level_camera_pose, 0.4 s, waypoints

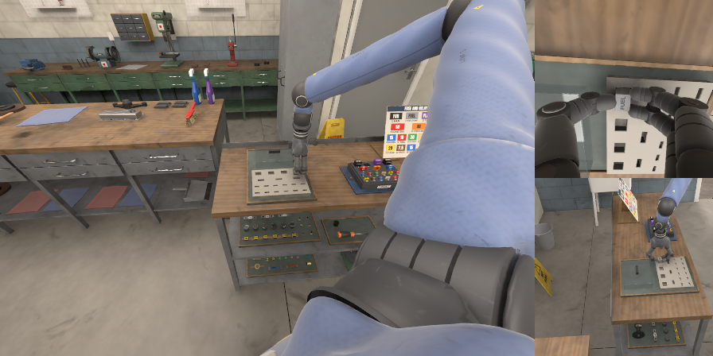R 142 573 734, 1 100 -3, 8 -3 -100, 17, tips 0 -22 158, 15 17 159, -15 17 160. Base. Head -37 40. Camera 612, 0 65 76, 100 0 0
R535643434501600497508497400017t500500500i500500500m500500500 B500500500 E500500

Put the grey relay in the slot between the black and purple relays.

R536636434501600497508497400002t500509496i500493497m500492497 E501500
